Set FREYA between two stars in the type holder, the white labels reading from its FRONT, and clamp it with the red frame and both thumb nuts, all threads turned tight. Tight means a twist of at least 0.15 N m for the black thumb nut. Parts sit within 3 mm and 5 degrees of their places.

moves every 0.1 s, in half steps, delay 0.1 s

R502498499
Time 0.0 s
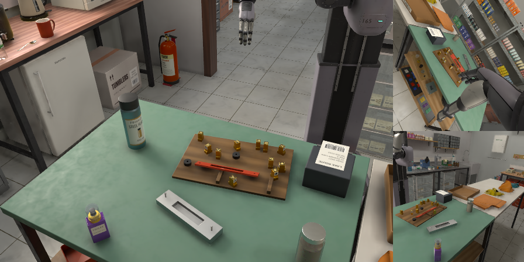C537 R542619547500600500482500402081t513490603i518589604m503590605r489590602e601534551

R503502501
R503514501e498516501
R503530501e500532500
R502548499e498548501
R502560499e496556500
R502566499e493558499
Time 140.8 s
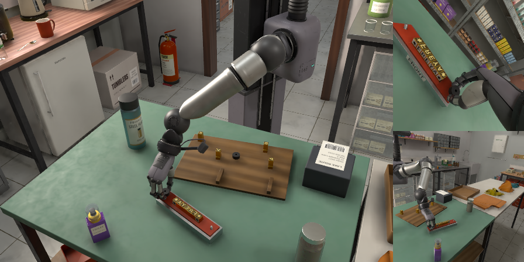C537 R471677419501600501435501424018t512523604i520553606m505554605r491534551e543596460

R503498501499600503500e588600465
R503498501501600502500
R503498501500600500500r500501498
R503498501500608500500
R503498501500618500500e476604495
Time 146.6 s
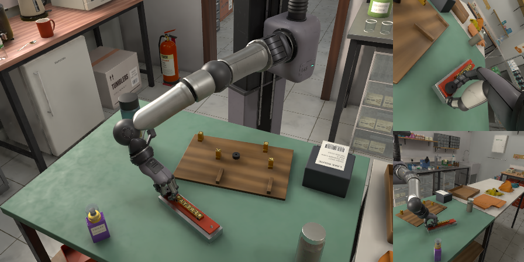C537 R471677418500600500580500441032t513517604i520561606m507561605r491534555e509616471

hold
hold
Rm500501500
Rm499501500
R507500505
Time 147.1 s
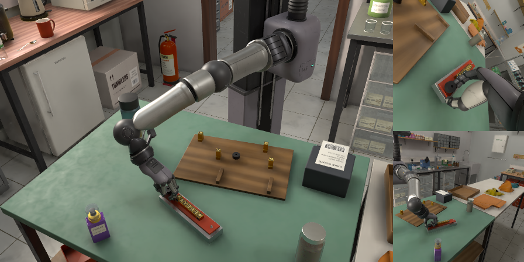C537 R471677419500600500581500441032t513517604i520561606m507562605r491534555e509616471

R514498513
R516498516m499500500
Rm500500501
hold
hold
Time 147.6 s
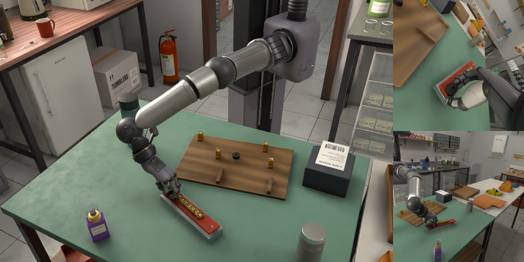C537 R472677420500600499580500440031t513517604i520561606m504561605r491534555e512613470

Rm502501500
R505500504
hold
hold
hold
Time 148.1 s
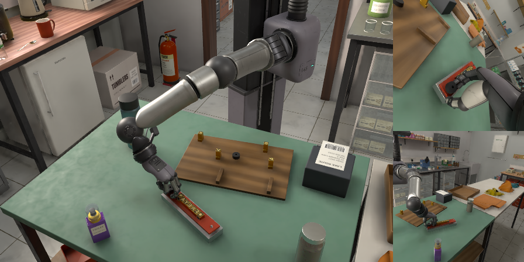C537 R473677421500600500580500440031t513517604i520561606m505561605r491534555e513612469

Rm501502500
hold
hold
R511500507e511496491
R517500513e523488487
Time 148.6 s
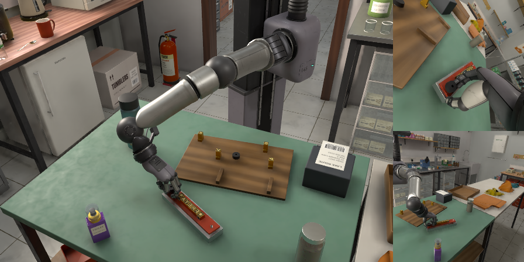C537 R473677421500600500580500441032t513517604i520561606m505562605r491534555e513612469

R517498513m501501501
hold
R509500508
hold
Rm503502500
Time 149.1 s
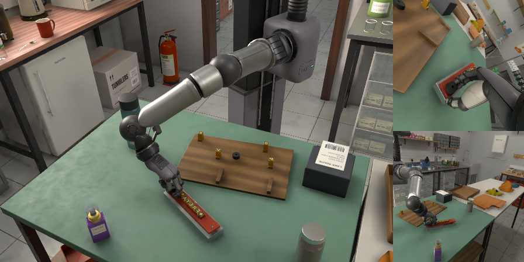C537 R474677422500600499580500440031t513517604i520561606m504561606r491534555e516610468

R505500504
Rm503502500
hold
hold
hold
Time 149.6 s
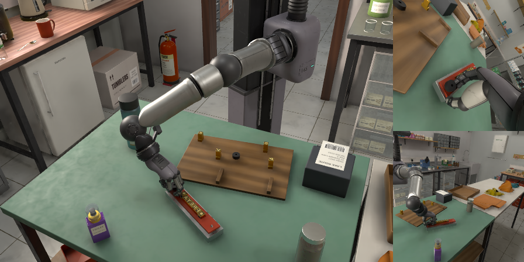C537 R475677422500600500580500440032t513517604i520561606m506562605r491534555e516610467

hold
hold
Rm501501500
Rm500501500
R503496501
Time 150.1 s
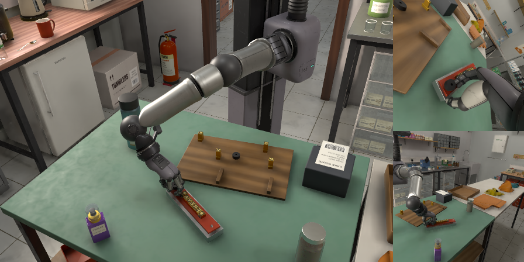C537 R475677423500600500580500441032t513517604i520561606m507562605r491534555e516610468

R503488501
R504478502
R507472505m499500500
R511476507m499499500
R516486512
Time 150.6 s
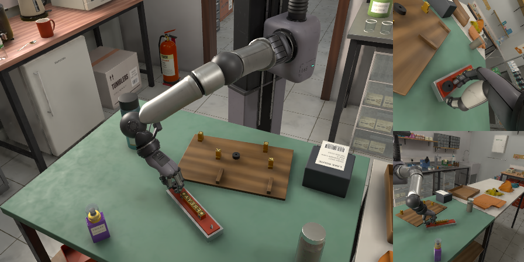C537 R475674423500600500580500440032t513517604i520561606m506563605r491534555e517609467

R517500513
R513512511
R508518507
R505520504
R504516502
